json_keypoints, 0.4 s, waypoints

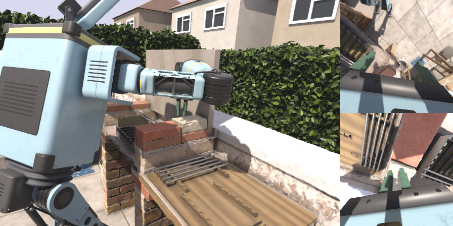R 364 -374 247, 0 0 -100, -1 100 0, 19. L 342 308 400, 0 0 -100, 0 100 0, 110. Base. Camera -538 -707 506, 89 39 -26, 41 -91 5
{"right": {"points": [363.8, -374.6, 367.2, 364.4, -394.0, 247.2, 364.0, -354.7, 247.2]}, "left": {"points": [342.2, 308.2, 520.0, 341.8, 373.0, 399.9, 342.0, 243.0, 400.1]}, "base": [0.0, 0.0, 0.000]}

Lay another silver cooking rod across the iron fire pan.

{"right": {"points": [289.5, -482.2, 321.7, 281.6, -499.8, 201.7, 296.9, -463.6, 201.8]}, "left": {"points": [342.1, 308.2, 520.1, 341.7, 373.1, 400.0, 342.0, 243.1, 400.1]}}
